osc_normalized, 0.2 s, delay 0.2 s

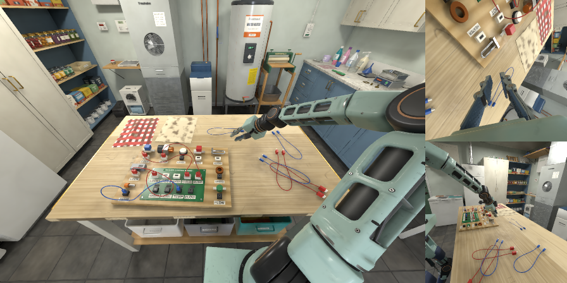R 612 49 158, 45 48 -76, 24 75 61, 24. Base. Camera 3 140 674, 73 5 -68, 6 -100 0

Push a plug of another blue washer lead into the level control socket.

[0.185, -0.300, -0.031, -0.131, -0.155, 0.106, 0.65, 0.000, 0.000, 0.000]
